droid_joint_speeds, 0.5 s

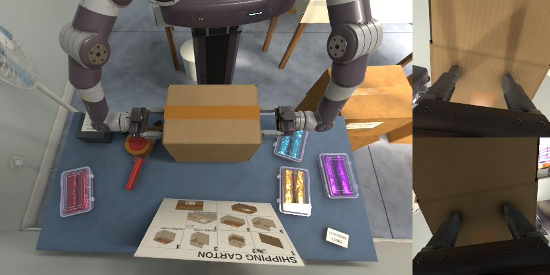R joints 44 89 21 53 -126 -96 13, 387 -257 184, 14 99 -7, -99 14 -1, 81. L joints 14 90 19 55 -111 -94 14, 422 63 185, -14 -99 -4, 99 -14 0, 80. Torso joints 909. Base. Camera 692 -139 825, -34 2 -94, 12 99 -2

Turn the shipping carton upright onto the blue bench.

[0.00, -0.05, 0.13, -0.11, 0.03, -0.09, -1.30, 0.14, 0.00, -0.06, 0.16, -0.12, 0.02, -0.07, -1.28, 0.15, 0.000, 0.000, 0.000, 0.000]
